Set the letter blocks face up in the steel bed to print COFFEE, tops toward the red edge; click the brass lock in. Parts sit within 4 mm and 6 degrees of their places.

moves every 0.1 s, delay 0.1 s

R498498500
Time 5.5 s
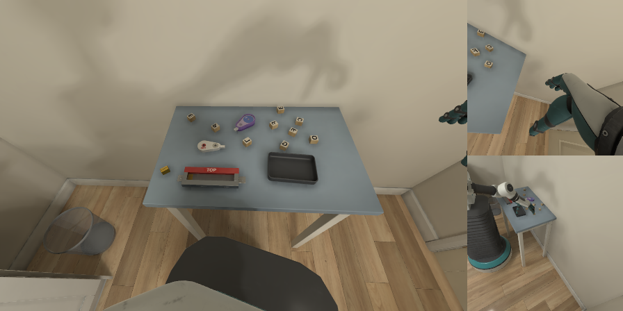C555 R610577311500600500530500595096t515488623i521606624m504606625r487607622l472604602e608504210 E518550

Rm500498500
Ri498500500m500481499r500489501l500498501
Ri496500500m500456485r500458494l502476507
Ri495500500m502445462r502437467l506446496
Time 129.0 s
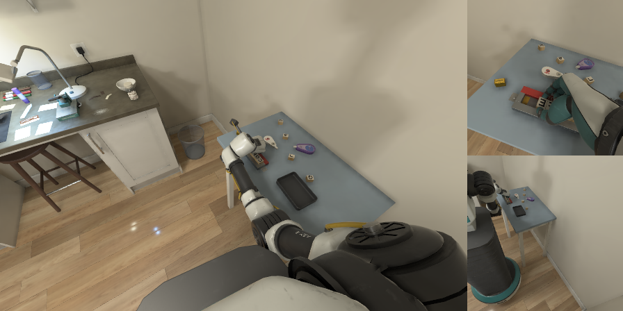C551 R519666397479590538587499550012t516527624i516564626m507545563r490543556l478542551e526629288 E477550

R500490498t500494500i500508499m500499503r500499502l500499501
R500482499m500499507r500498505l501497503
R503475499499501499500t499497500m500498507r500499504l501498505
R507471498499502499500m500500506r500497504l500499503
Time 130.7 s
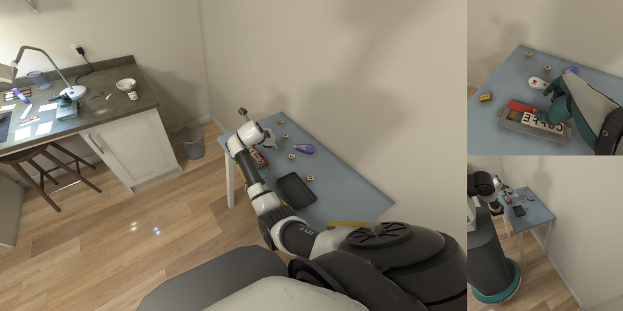C551 R528654396484592535590500543023t515521625i516573625m506543574r490540566l479539560e529628292 E477550

B526504499
B532505500
B537505500
B541505499
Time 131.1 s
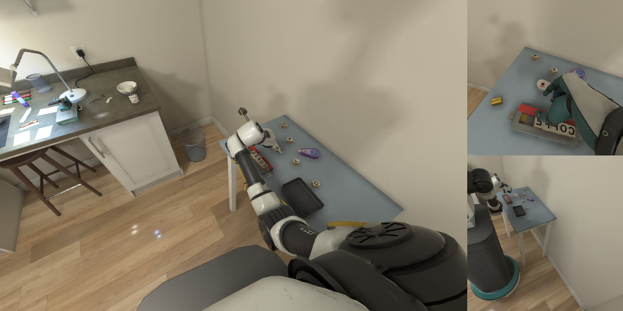C551 R528654396484592535590500543023t515521625i516573625m506543574r490540566l479539560e529628292 E477550

B544506499
B547507499
B550508499
B551508499
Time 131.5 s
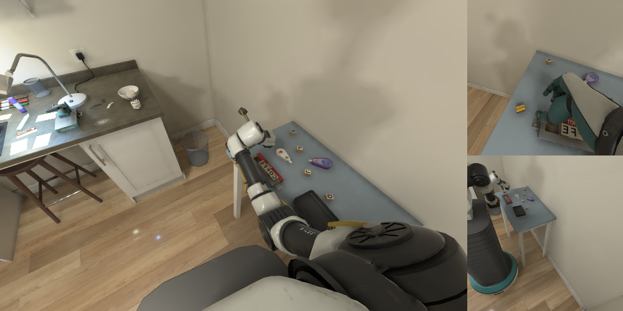C551 R528654396484592535590500543023t515521625i516573625m506543574r490540566l479539560e530628291 E477550

B551508499
B550507499
B549507499
B546506500
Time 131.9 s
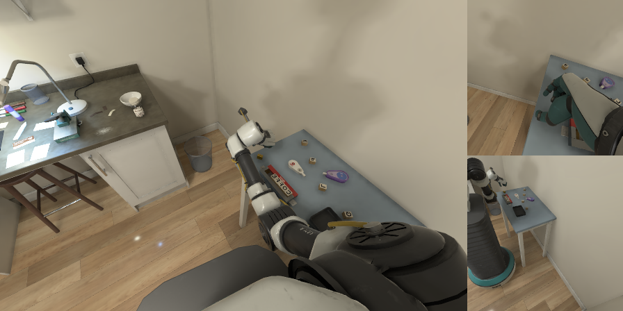C551 R528655396484592535590500543023t515521625i516573625m506543574r490540566l479539560e530628291 E477550

B543506500
B539506499
B533505499
B528504500
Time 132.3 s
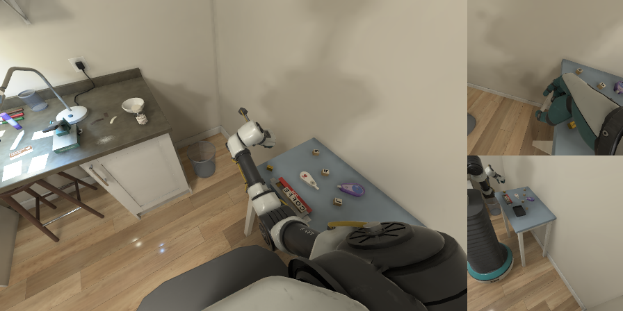C551 R529655395484593534590500543023t515521625i516573625m506543574r490540566l479539560e530628290 E477550

B523503500
B516502500
B509501500
R500497498
